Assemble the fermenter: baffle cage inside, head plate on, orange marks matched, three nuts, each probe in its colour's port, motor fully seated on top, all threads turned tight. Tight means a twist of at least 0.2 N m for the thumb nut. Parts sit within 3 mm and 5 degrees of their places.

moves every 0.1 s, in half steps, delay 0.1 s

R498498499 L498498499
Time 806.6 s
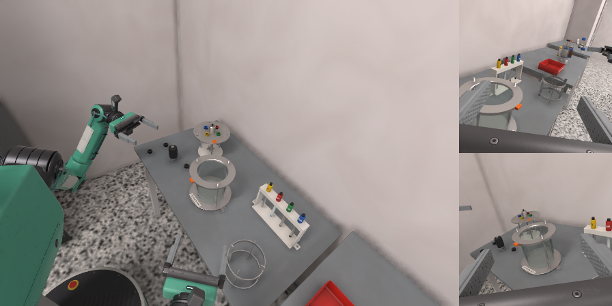C543 R499638315514506599599505486110e457705209 L437639418590507456456498410110e343711412

R498494499 L497494497
R497486497e500488500 L497486497e502488501
R497474497e497476500 L500474497e501476498
R498462496e497464500 L500462497e500462497
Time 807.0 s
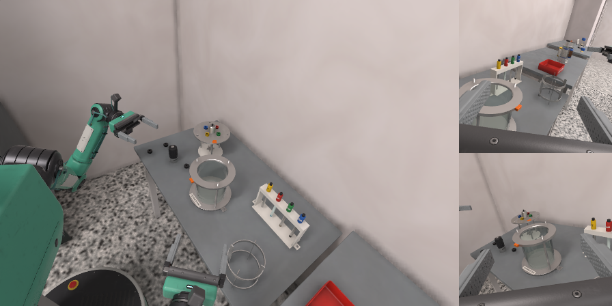C543 R499637315514506599599505486110e458704209 L437637418590507456456498410110e343711413

R498454499e502456501 L497452497e500454503
R498444499e507450501 L497444497e502450510
R498444499e507450501 L498444499e502450510
R498452496e503456500 L498452499e502454504
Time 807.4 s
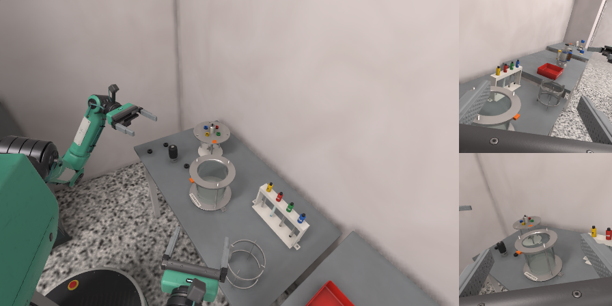C543 R499625315514506599599505486110e458692209 L437626418590507456456498410110e343699414

R498456496e500458500 L497454497e502456501
R497454497e500456500 L497454497e502456501
R498456499e499458502 L498456496e500458497
R498458499e497458500 L500458497e500458497
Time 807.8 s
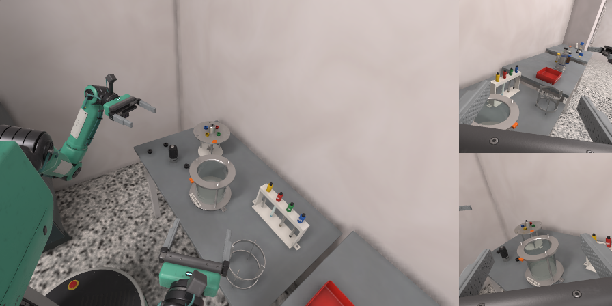C543 R499617315514506599599505486110e459685209 L437618418590507456456498410110e343692414

R498454499e500456500 L498452499e500454503
R497452497e502454501 L498452499e500454503
R497454497e500456500 L497454497e500456500
R497454497e500456500 L497456497e500456500
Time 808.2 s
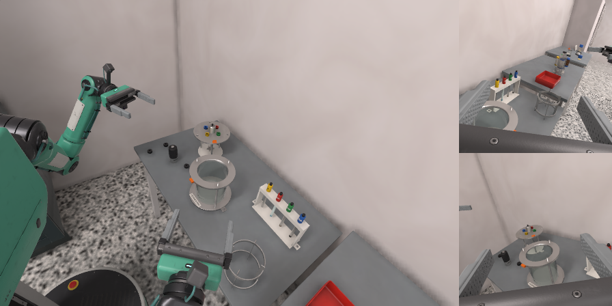C543 R499607315514506599599505486110e458674209 L437608418590507456456498410110e343681414

R498454496e500456500 L497454497e502456501
R500456497e500458500 L498454499e502456501
R498458499e499458502 L500456497e500458500
R497460497e497460500 L498460496e500460497
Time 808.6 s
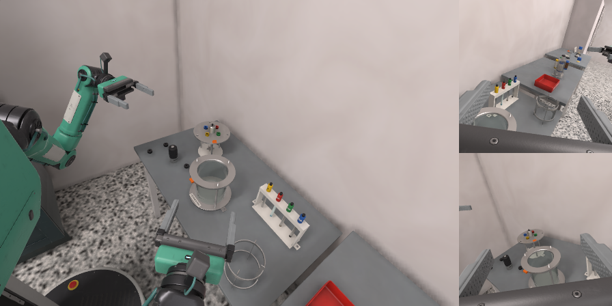C543 R499598315514506599599505486110e458665209 L437598418590507456456498410110e343672414

R497468497e491464498 L497468497e498464490
R498478496e491474498 L497478497e498474490
hold
hold
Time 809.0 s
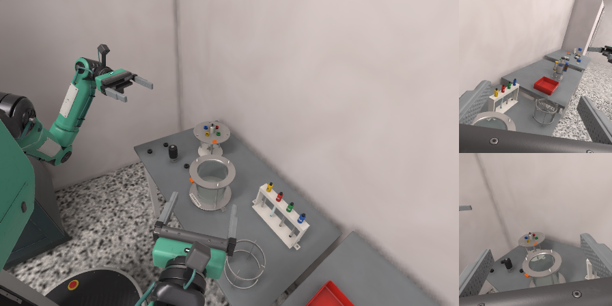C543 R499593315514506599599505486110e457660209 L437594418590507456456498410110e343667412

hold
R498496499
hold
L497496497 B501501501
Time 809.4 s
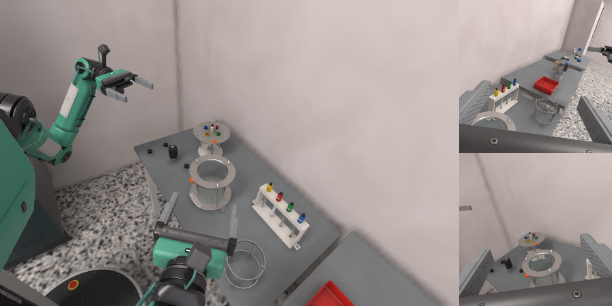C543 R499593315514506599599505486110e457660209 L437594418590507456456498410110e343667412

B504506505
B510515513
B517526522
B522536530
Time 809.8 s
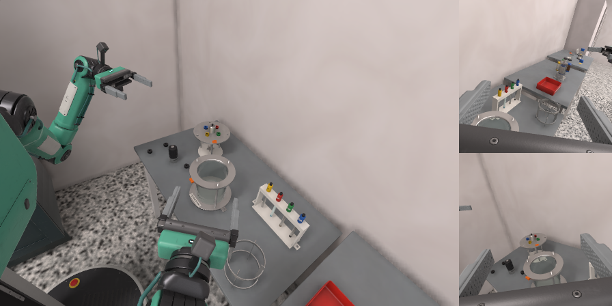C543 R501593324510506599599505490110e463660218 L435594425591507459459498409110e341666418

B527544537
B531550541
B534555546
B535558549
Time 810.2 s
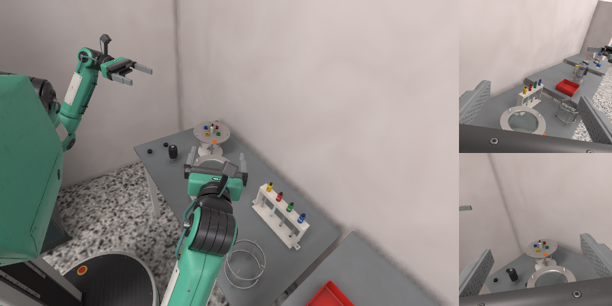C543 R505593357500506600600505499110e475660242 L429594451595507468469498405110e337666431

B535558549
B535558548
B533555546
B530549542
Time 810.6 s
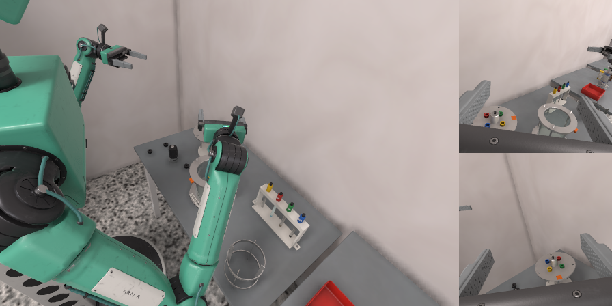C543 R504593403486507599599505513110e490660285 L416594486598507482482498402110e328666452

B527544537
B522535530
B517527523
B511516514
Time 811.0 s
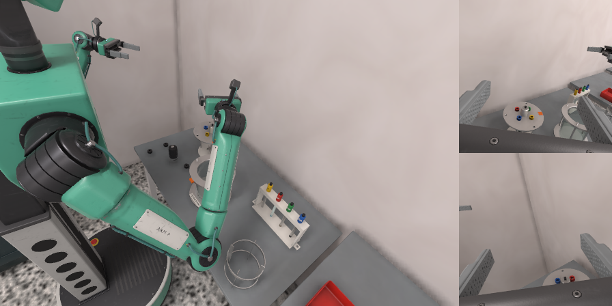C543 R499593435476507597597505523110e498660318 L403594509599507492492498400110e318666467

B505507506
hold
hold
hold
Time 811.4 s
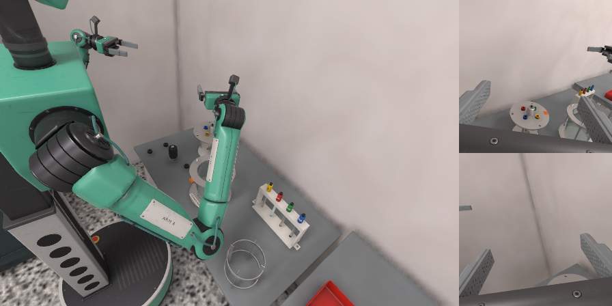C543 R498593440475506597597505525110e500660326 L401594512600507494494498400110e316666471

hold
hold
hold
hold
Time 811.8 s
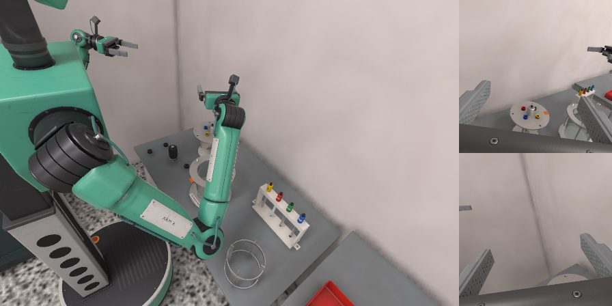C543 R498593441475506597597505525110e500660327 L401594513600507494494498400110e316666471

hold
E490503
E465512
E431524
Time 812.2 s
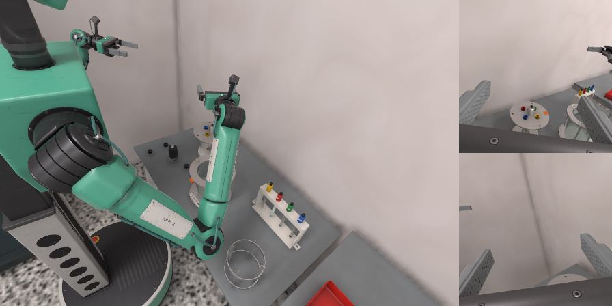C543 R498593440475506597597505525110e500660327 L401594512600507494494498400110e316666471

E399535
E379541
E377542
E394536
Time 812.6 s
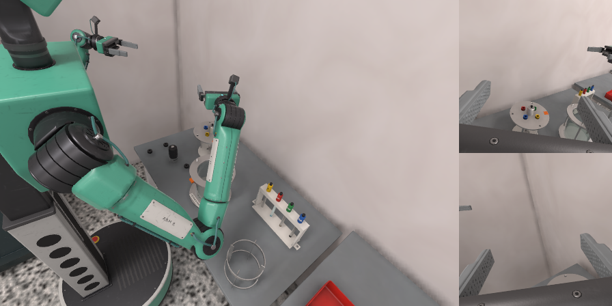C543 R498593440475506597597505525110e500660327 L401594512600507494494498400110e316666471

E427525
hold
hold
hold
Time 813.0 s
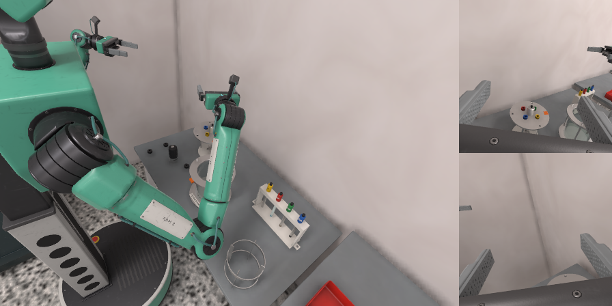C543 R498593440475506597597505525110e500660327 L401594512600507494494498400110e316666471

hold
hold
hold
R503506491494506498460
R509516480487512495460
